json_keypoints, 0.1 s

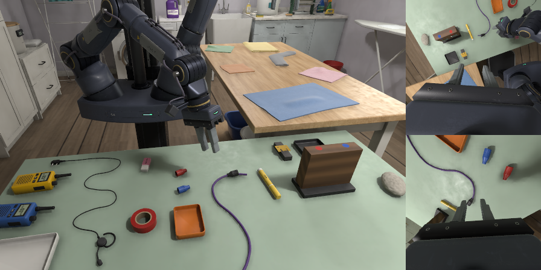R 482 296 914, 18 25 -95, -66 -69 -30, 32. L 360 485 1267, 16 -6 -98, -28 -96 1, 44. Camera 1080 266 1326, -85 1 -53, 1 100 0
{"right": {"points": [460.5, 267.0, 1027.9, 499.3, 314.4, 921.4, 464.9, 278.4, 905.7]}, "left": {"points": [340.7, 491.8, 1385.3, 351.6, 453.9, 1267.6, 369.4, 515.6, 1266.8]}}

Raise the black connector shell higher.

{"right": {"points": [459.3, 264.9, 1037.1, 497.9, 312.0, 930.4, 463.4, 276.1, 914.9]}, "left": {"points": [340.9, 491.9, 1385.3, 351.8, 453.9, 1267.5, 369.6, 515.7, 1266.8]}}
